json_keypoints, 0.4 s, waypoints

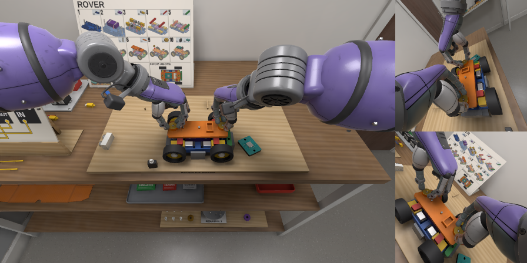R 501 -66 905, -1 0 -100, 93 37 0, 15, tips 14 31 124, 23 61 125, 5 60 125, -10 42 58. L 499 65 905, 0 1 -100, -40 92 1, 16, tips 15 -30 124, 24 -61 125, 6 -61 125, -10 -41 58. Base. Head 0 50. Camera 178 0 1255, 64 0 -77, 0 -100 0
{"right": {"points": [501.8, -66.9, 1025.1, 484.9, -72.8, 905.2, 517.3, -59.9, 905.0], "thumb": [13.8, 30.7, 123.8], "index": [23.4, 60.9, 125.3], "middle": [5.4, 60.4, 124.7], "ring": [-10.4, 41.6, 57.8]}, "left": {"points": [498.8, 64.2, 1024.6, 491.6, 81.3, 904.8, 505.7, 48.5, 904.5], "thumb": [15.0, -30.2, 124.3], "index": [23.6, -60.5, 125.2], "middle": [6.5, -61.3, 125.0], "ring": [-9.8, -41.0, 57.5]}, "base": [0.0, 0.0, 0.000], "head": [0.001, 0.874]}

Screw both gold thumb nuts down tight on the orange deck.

{"right": {"points": [502.4, -66.4, 1023.5, 490.2, -62.3, 903.5, 514.4, -70.7, 903.5], "thumb": [16.4, 37.3, 122.6], "index": [23.4, 58.4, 124.1], "middle": [6.4, 57.9, 124.2], "ring": [-10.4, 41.8, 59.1]}, "left": {"points": [499.0, 63.8, 1023.5, 501.9, 74.6, 903.6, 495.7, 54.8, 903.5], "thumb": [15.4, -38.7, 121.3], "index": [23.1, -55.9, 123.6], "middle": [6.0, -56.5, 123.4], "ring": [-9.8, -41.5, 57.0]}, "base": [-0.1, 0.0, 0.000]}
